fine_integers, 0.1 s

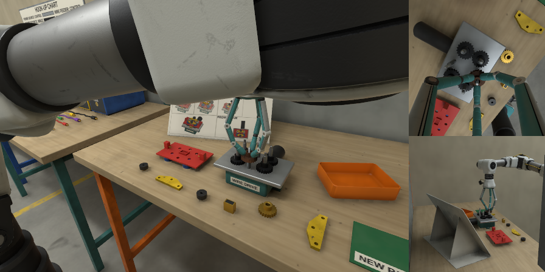R 453 -413 932, 0 0 -100, -100 3 0, 15, tips 0 -12 199, 12 6 199, -13 8 199. Base. Camera -4 -593 1205, 74 52 -42, 55 -83 -5
45273,-41327,93169,-21854,22548,-52,1467,0,-1234,19860,1244,628,19884,-1279,768,19910,0,0,0

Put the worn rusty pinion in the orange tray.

45299,-41380,96395,-21876,22552,-49,19,0,-318,19566,-101,-36,19369,14,47,19423,0,-6,0
